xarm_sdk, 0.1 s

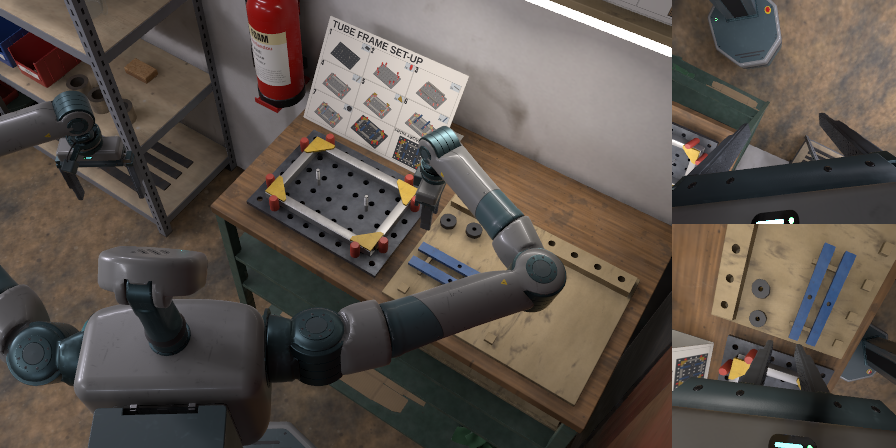R 511 -498 126, 1 -1 -100, -91 42 -1, 41. L 524 236 238, 0 0 -100, 0 100 0, 128. Base. Camera -451 -288 1510, 57 1 -82, -2 -100 -2
right.set_servo_cartesian([511.2, -497.9, 125.8, -179.3, 0.0, -114.7])
right.set_gripper_position(270)
left.set_servo_cartesian([524.1, 236.0, 237.7, -180.0, -0.1, -180.0])
left.set_gripper_position(850)
base.move(0.0, 0.0, 0.0)

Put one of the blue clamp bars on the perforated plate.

right.set_servo_cartesian([452.4, -551.1, 110.4, -180.1, 0.2, -121.2])
